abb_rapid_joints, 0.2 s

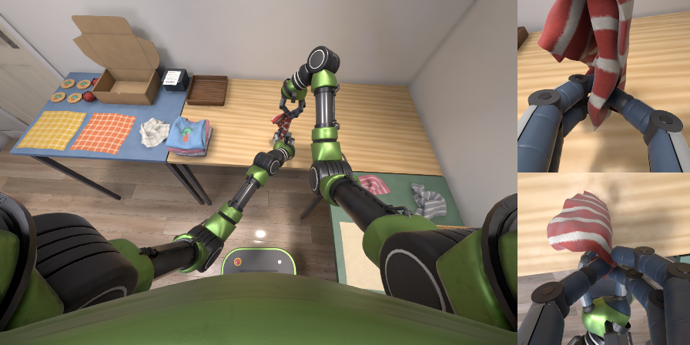R joints -3 38 84 41 -107 116, 669 -126 232, 3 -1 -100, -12 -99 1, 0, tips 0 -1 145, 12 15 143, -12 11 148. L joints -35 9 88 21 -31 71, 644 -109 129, 94 -5 -33, -13 -97 -20, 0, tips 0 7 145, 12 -5 147, -12 -6 147. Torso joints 643. Base. Head 0 63. Camera 98 -1 829, 45 0 -89, 0 -100 0
T_ROB_R: MoveAbsJ [-2.8,37.6,83.9,40.6,-106.7,116.1], vmax, fine, tool0;
T_ROB_R: g_MoveTo 0.0;
T_ROB_R: Set_thumb [0.0,-1.4,144.9];
T_ROB_R: Set_index [11.5,15.4,142.9];
T_ROB_R: Set_middle [-11.5,10.7,148.4];
T_ROB_L: MoveAbsJ [-34.7,8.5,87.6,20.8,-30.7,71.1], vmax, fine, tool0;
T_ROB_L: g_MoveTo 0.0;
T_ROB_L: Set_thumb [0.0,6.8,145.5];
T_ROB_L: Set_index [11.5,-5.1,146.7];
T_ROB_L: Set_middle [-11.5,-5.8,146.9];
Set_torso [643.1];
Set_base [0.0,0.0,0.0];
Set_head [0.0,63.0];

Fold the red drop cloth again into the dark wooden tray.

T_ROB_R: MoveAbsJ [-2.0,37.3,83.9,42.3,-105.4,117.1], vmax, fine, tool0;
T_ROB_R: Set_thumb [0.0,26.1,124.7];
T_ROB_R: Set_index [11.5,6.3,139.8];
T_ROB_R: Set_middle [-11.5,-20.3,132.9];
T_ROB_L: MoveAbsJ [-34.5,8.3,90.0,15.1,-37.1,71.2], vmax, fine, tool0;
T_ROB_L: Set_thumb [0.0,-23.2,126.0];
T_ROB_L: Set_index [11.5,18.2,133.5];
T_ROB_L: Set_middle [-11.5,18.1,133.0];
